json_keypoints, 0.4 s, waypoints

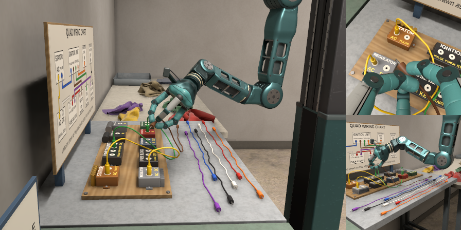R 505 187 1051, 68 26 -68, 6 -95 -31, 10, tips 0 14 133, 12 7 151, -11 6 151. Base. Camera 551 1150 1310, -10 -97 -24, -100 9 3
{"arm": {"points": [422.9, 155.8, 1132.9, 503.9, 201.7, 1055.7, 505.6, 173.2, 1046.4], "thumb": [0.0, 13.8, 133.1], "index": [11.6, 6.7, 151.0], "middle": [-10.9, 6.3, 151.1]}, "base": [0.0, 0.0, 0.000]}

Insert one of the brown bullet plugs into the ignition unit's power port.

{"arm": {"points": [446.5, 162.7, 1132.3, 533.1, 174.4, 1049.4, 535.6, 154.7, 1051.7], "thumb": [0.0, 13.7, 133.1], "index": [-5.1, -3.0, 140.3], "middle": [5.8, -2.5, 140.5]}}
